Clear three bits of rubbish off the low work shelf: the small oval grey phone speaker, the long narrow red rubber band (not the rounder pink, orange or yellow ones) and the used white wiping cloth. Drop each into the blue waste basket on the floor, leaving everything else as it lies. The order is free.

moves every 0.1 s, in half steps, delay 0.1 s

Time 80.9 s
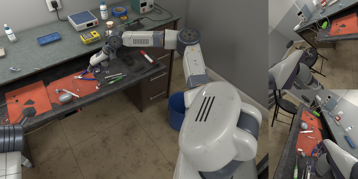C546 R446675449498600500400498496014t517527607i517567607m506544574r490540566l478539560e552625439 L395651324500600500596500472096t515512623i521394624m504394625r487393622l472396602e436638243

R494520476500528500500
R493528479501524502500
R493536483500514500500
R497540490500506500500
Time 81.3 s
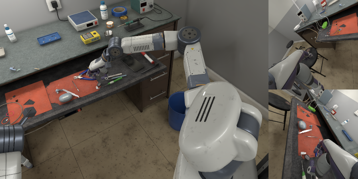C546 R444681444498600500401498513015t517526606i517568607m506544574r490540566l478539560e551623439 L395651324500600500596500472096t515512623i521394624m504394625r487393622l472396602e436638243

R501536497
R502524499
R500510500
hold
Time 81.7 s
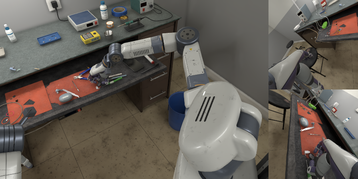C546 R444687444498600500401498514015t517526606i517568607m506544574r490540566l478539560e551624439 L395651324500600500596500472096t515512623i521394624m504394625r487393622l472396602e436638243

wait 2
R500502500
R499504498
R499508498
R499510498
